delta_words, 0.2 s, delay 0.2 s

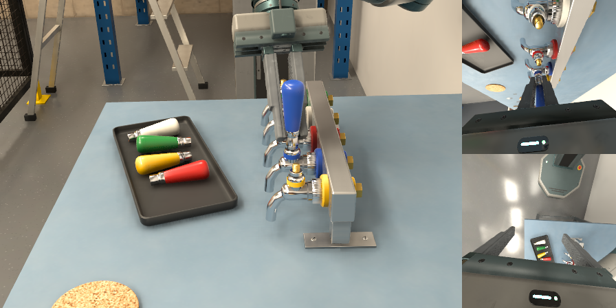R -164 110 1112, 0 100 0, 99 0 -11, 128. L 69 362 716, 7 77 -64, 100 -1 9, 18. Camera 471, -2 48 87, 100 4 0

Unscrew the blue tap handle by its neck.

R left 1 L left 6 near 2 ccw 35 close 10
